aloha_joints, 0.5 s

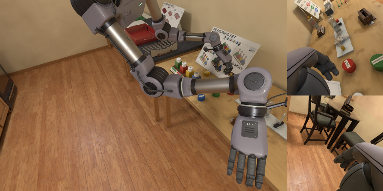R joints 31 5 74 -35 -96 85, 576 -420 323, 13 -4 -99, -2 -100 3, 96, tips 15 -12 123, 26 105 124, 5 106 125, -16 106 122, -40 102 103. L joints 3 19 84 41 -57 -39, 476 350 118, 0 1 -100, -86 50 0, 58, tips 15 -10 124, 24 -83 125, 5 -83 125, -11 -40 66, -27 -38 59. Torso joints 779. Base. Camera 447 -735 809, -36 67 -64, 92 37 -13
[0.059, 0.333, 1.465, 0.718, -0.998, -0.687, 0.61, 0.015, -0.010, 0.124, 0.024, -0.083, 0.125, 0.005, -0.083, 0.125, -0.011, -0.040, 0.066, -0.027, -0.038, 0.059, 0.544, 0.080, 1.284, -0.613, -1.667, 1.489, 1.00, 0.015, -0.012, 0.123, 0.026, 0.105, 0.124, 0.005, 0.106, 0.125, -0.016, 0.106, 0.122, -0.040, 0.102, 0.103, 0.779, 0.000, 0.000, 0.000]

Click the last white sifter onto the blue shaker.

[0.154, 0.274, 1.139, 0.792, -0.832, -0.903, 0.61, 0.015, -0.010, 0.124, 0.024, -0.084, 0.125, 0.005, -0.083, 0.125, -0.011, -0.040, 0.066, -0.027, -0.038, 0.059, 0.543, 0.080, 1.285, -0.613, -1.667, 1.489, 1.00, 0.015, -0.012, 0.123, 0.026, 0.105, 0.124, 0.005, 0.106, 0.125, -0.016, 0.106, 0.122, -0.040, 0.102, 0.103, 0.779, 0.000, 0.000, 0.000]
